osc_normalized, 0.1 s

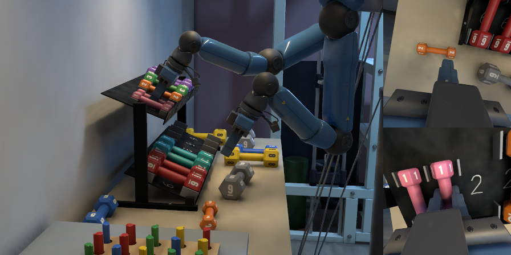R 647 268 331, 54 9 -84, 16 -99 0, 21. L 366 401 212, 47 9 -88, 20 -98 0, 0. Base. Camera 14 1806 587, 30 -93 -21, -95 -31 0

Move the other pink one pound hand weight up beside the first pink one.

[0.000, 0.000, 0.000, 0.000, 0.000, 0.000, 0.18, 0.000, 0.000, 0.000, 0.000, 0.000, 0.000, 1.00, 0.000, 0.000, 0.000]
